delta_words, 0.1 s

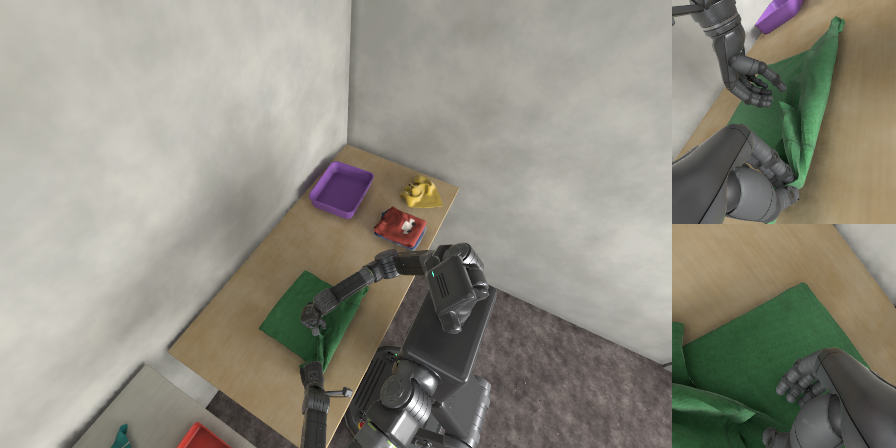R -73 1336 504, 30 95 -8, -92 31 24, 37, tips 15 21 124, 21 73 125, 4 72 125, -13 73 121, -28 75 109. L -65 1336 316, -1 100 9, 18 9 -98, 0, tips 16 -39 125, 20 -52 126, 6 -50 127, -12 -47 121, -28 -49 109. Base. Camera 1383, 0 80 60, 100 0 0

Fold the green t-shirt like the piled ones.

R right 5 down 14 near 1 tipaway 0 open 1t500499500i500501500m500501500r500500500l500500500 L right 0t503467483i499518491m499511494r500500500l500499500 B500500500
